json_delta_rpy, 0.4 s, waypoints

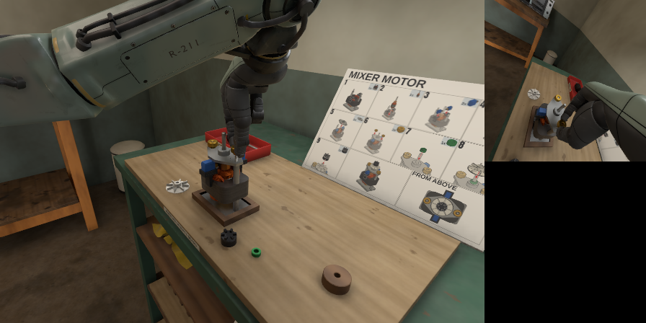R 650 82 170, 0 0 -100, 7 100 0, 4, tips 19 40 148, 22 73 150, 8 54 76, -13 51 67. Camera 524 -346 350, 27 86 -43, 96 -29 2

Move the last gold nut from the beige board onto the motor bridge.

{"arm": {"position": {"x": 0.5, "y": 0.0, "z": -10.8}, "grip": 0.00, "thumb": {"thumb_x": 3.8, "thumb_y": 17.1, "thumb_z": -5.2}, "index": {"index_x": 2.1, "index_y": -16.7, "index_z": -5.9}, "middle": {"middle_x": 0.0, "middle_y": 0.0, "middle_z": -0.1}, "ring": {"ring_x": 0.0, "ring_y": 0.0, "ring_z": -0.1}}}
